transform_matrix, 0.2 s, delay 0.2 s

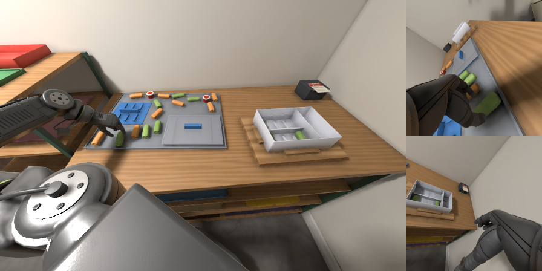R 398 -316 390, 0 0 -100, 100 0 0, 81, tips 13 -10 103, 18 89 104, 3 90 105, -11 90 102, -24 88 86. L 243 556 51, 9 10 -99, -73 69 0, 21, tips 12 -16 105, 12 -63 106, 5 -36 62, -8 -33 55, -18 -33 50. Base. Head 33 48. Camera 117 43 474, 56 36 -75, 54 -84 0
right matrix: 0.000 1.000 -0.002 0.398 1.000 0.000 0.001 -0.316 0.001 -0.002 -1.000 0.390; gripper: 0.081; thumb: 0.013 -0.010 0.103; index: 0.018 0.089 0.104; middle: 0.003 0.090 0.105; ring: -0.011 0.090 0.102; little: -0.024 0.088 0.086
left matrix: -0.682 -0.725 0.091 0.243 -0.718 0.688 0.102 0.556 -0.137 0.004 -0.991 0.051; gripper: 0.021; thumb: 0.012 -0.016 0.105; index: 0.012 -0.063 0.106; middle: 0.005 -0.036 0.062; ring: -0.008 -0.033 0.055; little: -0.018 -0.033 0.050
base: 0.000 0.000 0.000
head: 0.573 0.844

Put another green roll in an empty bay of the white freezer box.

right matrix: 0.000 1.000 -0.001 0.398 1.000 0.000 0.001 -0.315 0.001 -0.001 -1.000 0.390
left matrix: -0.688 -0.719 0.099 0.241 -0.712 0.695 0.105 0.555 -0.144 0.001 -0.990 0.031; gripper: 0.023; thumb: 0.013 -0.014 0.105; ring: -0.008 -0.034 0.055; little: -0.017 -0.033 0.050
